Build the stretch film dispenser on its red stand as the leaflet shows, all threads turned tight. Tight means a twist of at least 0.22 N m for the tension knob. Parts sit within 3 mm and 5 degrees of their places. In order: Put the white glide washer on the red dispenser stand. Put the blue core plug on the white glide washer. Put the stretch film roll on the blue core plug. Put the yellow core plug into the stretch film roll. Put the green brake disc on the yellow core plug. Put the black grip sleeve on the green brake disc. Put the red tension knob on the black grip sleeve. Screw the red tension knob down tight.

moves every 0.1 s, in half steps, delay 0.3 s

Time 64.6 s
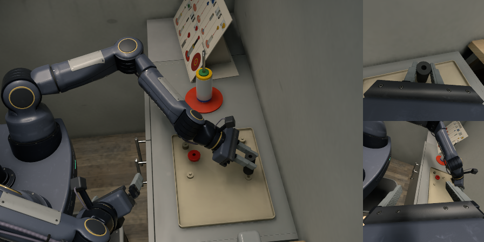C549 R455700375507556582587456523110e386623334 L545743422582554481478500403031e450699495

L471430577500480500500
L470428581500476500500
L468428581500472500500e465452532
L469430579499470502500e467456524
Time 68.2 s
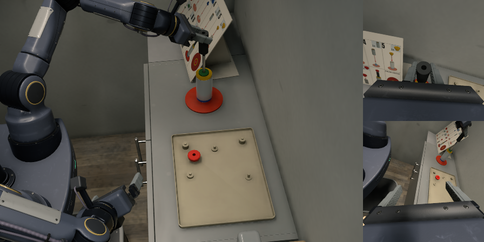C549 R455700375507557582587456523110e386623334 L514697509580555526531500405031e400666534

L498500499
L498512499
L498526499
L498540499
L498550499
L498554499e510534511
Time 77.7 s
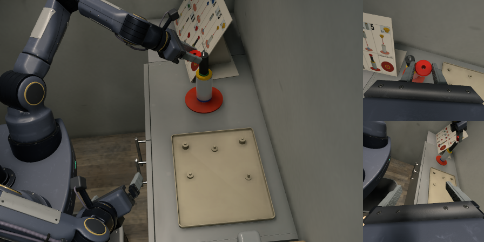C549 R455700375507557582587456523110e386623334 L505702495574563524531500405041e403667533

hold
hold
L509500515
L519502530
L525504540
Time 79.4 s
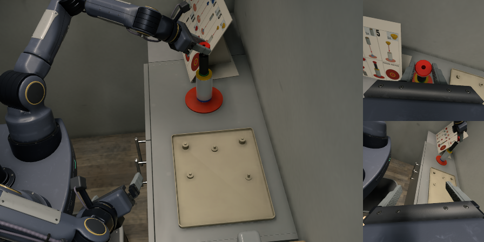C549 R455700375507557582587456523110e386623334 L512706508573563524532500405041e403672535

L498500499
hold
hold
L498500499500500500511
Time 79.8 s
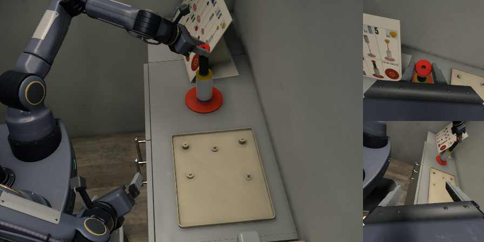C549 R455700375507557582587456523110e386623334 L512708508573563524532500405041e403673536

hold
hold
hold
L498498499
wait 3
L498498499499498504500
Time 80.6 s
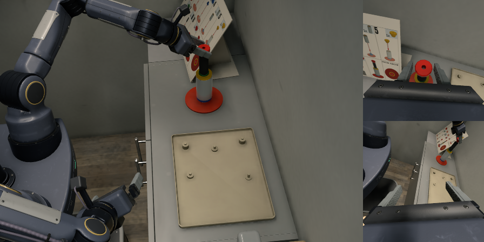C549 R455700375507557582587456523110e386623334 L512709508573564524532500405052e403673536

L498500499496494514500
L496500499492488521500
L496500499489486526500
L496500499488484530500
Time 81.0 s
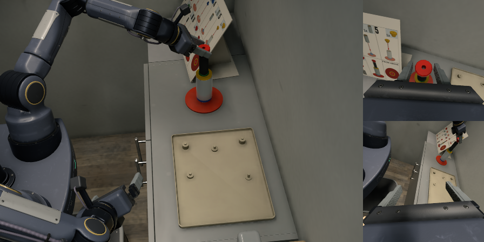C549 R455700375507557582587456523110e386623334 L512708508572565525533500405052e403673535

L496500499487484532500
L494500498485484531500e546504473
L494498498484482531500
L494498498484482529500
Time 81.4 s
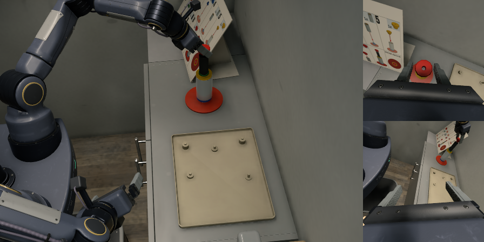C549 R455700375507557582587456523110e386623334 L512709508555580525542500409052e410670531

L495498497482482528500
L494500498482484528500
L496500499482484528500
L496500499481484526500
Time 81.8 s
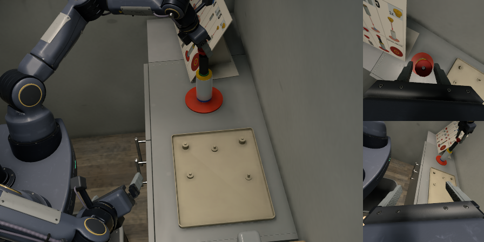C549 R455700375507557582587456523110e386623334 L511709508532592520553500416052e419670525

L497498497481484524500
L495498497482486522500
L495498497485488517500
L496500499491492510500
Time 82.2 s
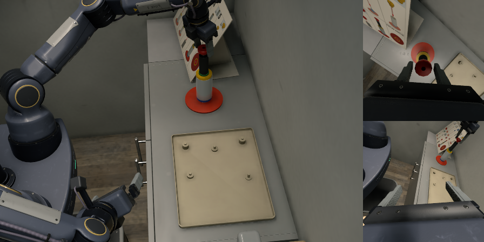C549 R455700375507557582587456523110e386623334 L511709508512599509563500422052e429672518

L498498501497498505500
L498498499499500502500
hold
hold
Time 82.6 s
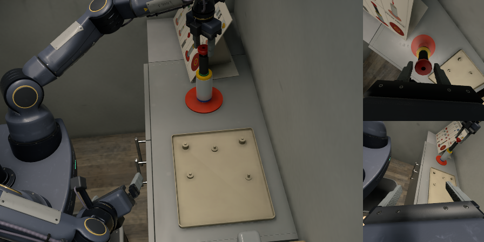C549 R455700375507557582587456523110e386623334 L510709508500600500569500427052e435674512

L498500501500500500475
hold
hold
hold
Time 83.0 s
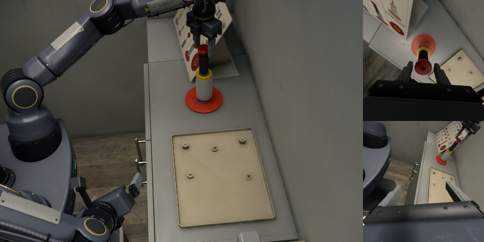C549 R455700375507557582587456523110e386623334 L510709507500600500569500427052e436674511

hold
hold
L498498499501522498500
L498498499501564498500
L498498499500594500500
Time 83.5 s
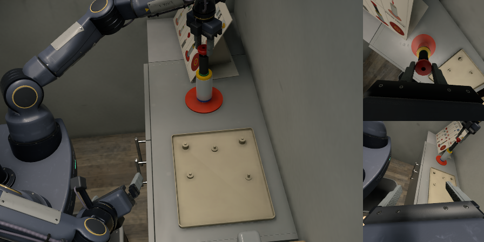C549 R455700375507557582587456523110e386623334 L510709508500600500569500427041e436674511

L498498499500602500500
L498498499500604500500
L498498499500602500500
L498498499500604500500
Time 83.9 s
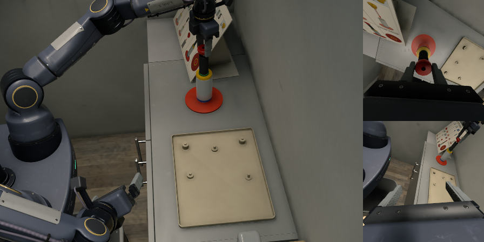C549 R455700375507557582587456523110e386623334 L510709508500600500536500407041e436674511

L498498499500604500500
L498498499500604500500
L498498499500606500500
L498498499500604500500
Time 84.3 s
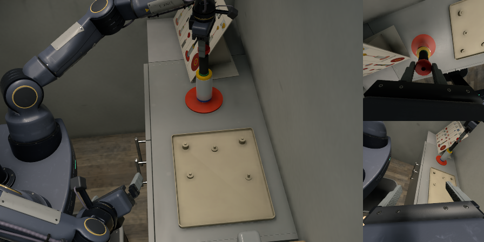C549 R455700375507557582587456523110e386623334 L510709507500600500461500408041e436674511

L498498499500604500500
L498498499500606500500e504510499
L498498499500606500500
L498498499500606500500
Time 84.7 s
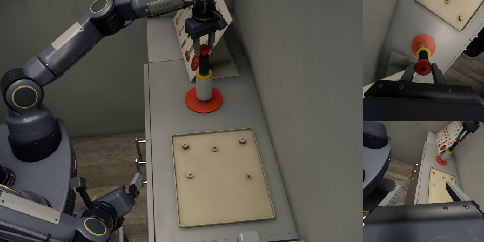C549 R455700375507557582587456523110e386623334 L510709507500600500409500460041e436674511

L498498499500604500500
L498498499500604500500
L498498499500606500500
L498498499500604500500
